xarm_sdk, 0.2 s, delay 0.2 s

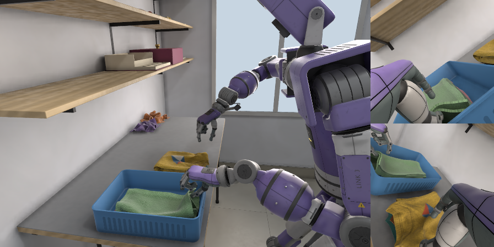R 402 -236 157, 11 8 -99, 80 58 14, 28, tips 15 17 124, 15 76 125, 6 43 74, -10 40 67. L 429 89 101, 52 -9 -85, -84 14 -53, 15, tips 16 -25 124, 16 -66 125, 6 -43 74, -10 -40 66. Base. Camera 300 765 569, 18 -93 -32, -98 -18 -3
right.set_servo_cartesian([401.9, -236.2, 157.4, 172.2, -0.1, 125.9])
right.set_gripper_position(246)
right.move_thumb(14.8, 17.1, 124.2)
right.move_index(15.3, 76.4, 125.4)
right.move_middle(6.2, 43.5, 74.0)
right.move_ring(-10.2, 40.1, 66.6)
left.set_servo_cartesian([428.8, 89.1, 101.2, -148.3, 0.0, -99.6])
left.set_gripper_position(132)
left.move_thumb(15.6, -25.0, 123.8)
left.move_index(15.7, -66.2, 124.6)
left.move_middle(6.2, -43.4, 73.7)
left.move_ring(-9.8, -40.2, 65.6)
base.move(0.0, 0.0, 0.0)

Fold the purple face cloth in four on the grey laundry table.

right.set_servo_cartesian([401.9, -236.2, 157.0, 172.2, -0.1, 125.9])
right.set_gripper_position(249)
right.move_thumb(14.9, 17.2, 124.2)
right.move_index(15.3, 76.1, 125.3)
right.move_ring(-10.1, 39.9, 66.3)
left.set_servo_cartesian([419.2, 89.1, 125.3, -148.2, 0.0, -99.6])
left.set_gripper_position(202)
left.move_thumb(15.2, -19.8, 124.3)
left.move_index(15.3, -73.1, 125.2)
left.move_middle(6.4, -43.5, 75.0)
left.move_ring(-10.0, -40.2, 67.0)
base.move(0.0, -0.1, 0.0)
